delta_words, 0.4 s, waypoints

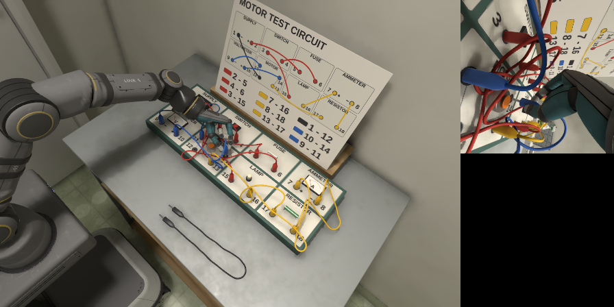R 14 669 447, 26 67 -70, 95 -5 31, 1, tips 15 31 104, 13 51 105, 6 38 52. Base. Camera 744, 4 84 54, 100 -4 0

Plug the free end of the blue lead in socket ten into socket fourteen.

R down 10 tipaway 0 close 1t500507498i501493498m500500500 B500501500
